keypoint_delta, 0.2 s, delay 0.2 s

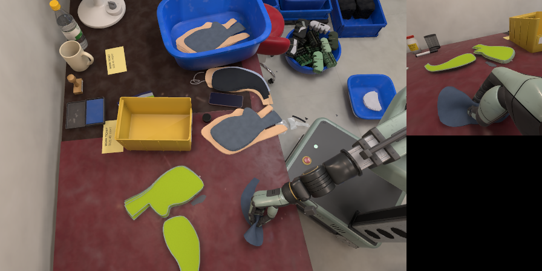R 146 895 59, -23 74 -63, -94 0 34, 0, tips 16 42 122, 17 54 124, 7 45 63, -10 43 56. Camera 911, -2 93 37, 100 2 0

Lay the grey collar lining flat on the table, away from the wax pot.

R500500500549501482451501517t499457501i498540500m500498511r500497510
